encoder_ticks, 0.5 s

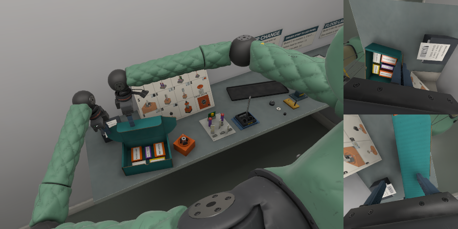R joints 84 -1 -93 77 84 -85 -1, 758 289 1125, 0 1 -100, -98 19 0, 83. L joints 41 50 -36 97 71 -100 -71, 784 411 1067, -2 -17 -98, 98 -19 2, 3. Torso joints 885. Base. Camera 22 327 1805, 68 -22 -70, -40 -91 -10
3008,2040,992,2928,3009,1077,2038,83,2509,2619,1642,3147,2850,914,1243,3,885,0,0,2048

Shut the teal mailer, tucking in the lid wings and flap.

2987,2038,980,2921,2992,1088,2031,83,2513,2617,1641,3142,2852,908,1248,4,884,0,0,2048
